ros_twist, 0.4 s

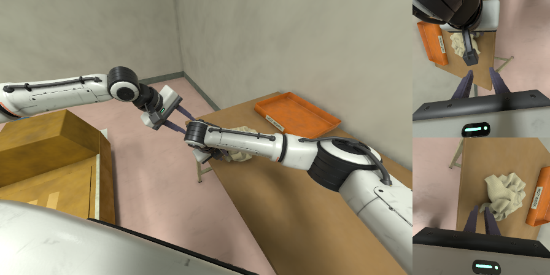R 494 39 850, 42 -27 -87, 59 -65 49, 19. L 510 192 976, 46 -36 -82, -64 50 -58, 49. Base. Head 15 48. Camera 146 20 1343, 65 17 -74, 26 -97 0

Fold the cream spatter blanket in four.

right_twist: {linear: {x: 0.019, y: -0.013, z: -0.038}, angular: {x: 0.00, y: 0.00, z: 0.00}}
right_gripper: {position: 0.019}
left_twist: {linear: {x: 0.000, y: 0.000, z: 0.000}, angular: {x: 0.00, y: 0.00, z: 0.00}}
left_gripper: {position: 0.049}
cmd_vel: {linear: {x: 0.000, y: 0.000}, angular: {z: 0.000}}
head: {pan: 0.00, tilt: 0.00}
